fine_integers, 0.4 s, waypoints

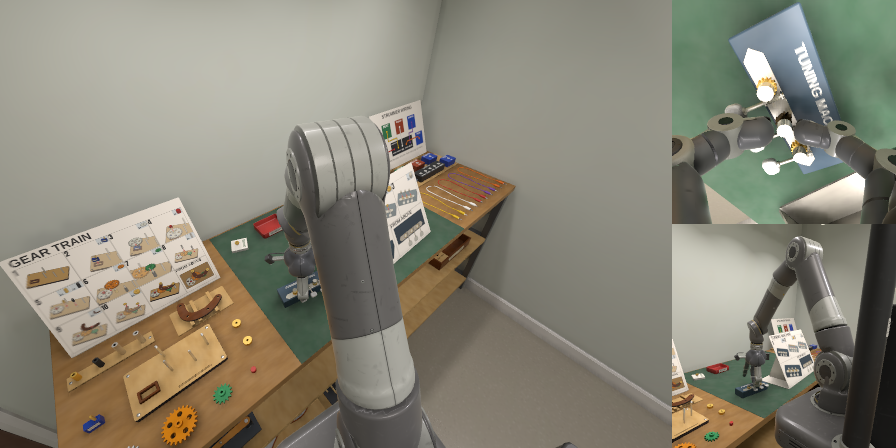R 519 -88 48, 0 0 -100, 88 -47 0, 15, tips 0 -20 157, 30 116 164, 0 18 160, -30 113 167. Base. Camera 12 112 766, 65 -40 -65, -53 -85 0
51939,-8777,4825,-26945,-16113,33,1531,0,-2039,15706,3034,11585,16445,0,1822,15997,-3034,11262,16706,0,0,0

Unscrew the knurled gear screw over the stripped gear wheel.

51921,-8723,4827,-29993,-9243,18,0,0,-1516,15563,3034,12139,15939,0,809,15616,-3034,12277,15825,1,-1,3
